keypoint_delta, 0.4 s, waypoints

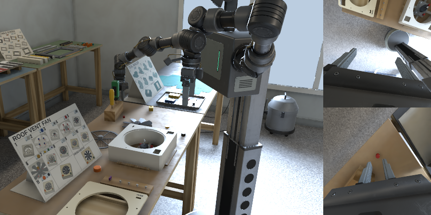R -263 822 2159, 0 100 0, 75 0 66, 30. L 114 422 1154, 0 100 0, 28 0 96, 110. Base. Camera 878, 1 38 93, 100 -3 0

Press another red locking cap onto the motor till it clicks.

R498522507 L500500500 B500500500
